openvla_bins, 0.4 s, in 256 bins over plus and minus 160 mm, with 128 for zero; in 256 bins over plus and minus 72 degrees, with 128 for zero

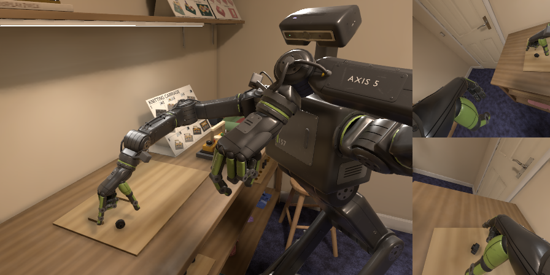R -264 228 823, 13 97 21, -82 23 -53, 69, tips 15 -12 123, 15 102 125, 6 42 77, -10 40 66, -21 39 59. L 57 86 514, 2 93 37, 92 -16 35, 31, tips 15 -23 124, 24 -69 125, 6 -70 125, -10 -40 66, -21 -39 60. Base. Camera 574, -1 -93 -37

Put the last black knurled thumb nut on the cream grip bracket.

128 129 130 121 133 126 176 128 131 129 128 124 129 128 128 128 128 128 128 128 128 128 128 128 128 128 128 128 84 128 128 128 128 128 128 128 128 128 128 128 128 128 128 128 128 128 128
